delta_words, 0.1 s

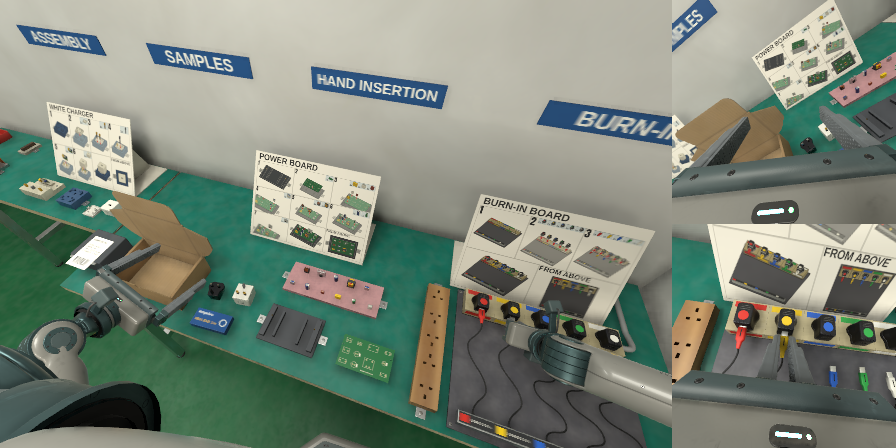R 475 778 326, 21 79 58, 94 -1 -33, 15. L -375 600 393, 32 42 85, 80 37 -48, 128. Base. Camera 840, 0 75 66, 100 0 0

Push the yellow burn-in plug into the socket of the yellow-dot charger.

R right 5 up 5 away 13 tipaway 0 close 15 L away 1 B500500500
